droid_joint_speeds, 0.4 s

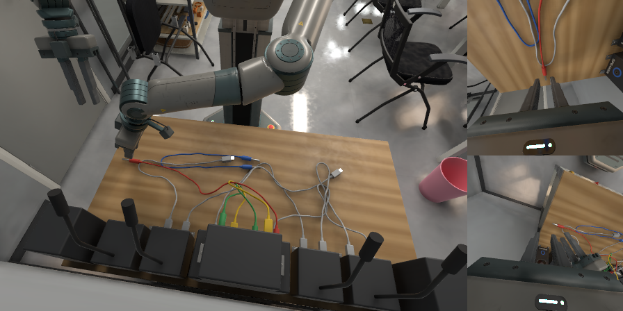R joints 67 83 -69 135 70 -72 44, 500 -402 201, 42 7 -91, -17 99 0, 30. L joints 76 -9 -92 67 84 -61 -18, 583 -288 82, -2 -42 -91, 100 -5 0, 27. Torso joints 761. Base. Camera 933 81 693, -52 -7 -85, -13 99 0

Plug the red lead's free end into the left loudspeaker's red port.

[0.00, 0.00, 0.00, 0.00, 0.00, 0.00, 0.00, 0.77, -0.05, -0.02, -0.02, -0.05, -0.03, 0.03, -0.03, 0.79, 0.000, 0.000, 0.000, 0.000]
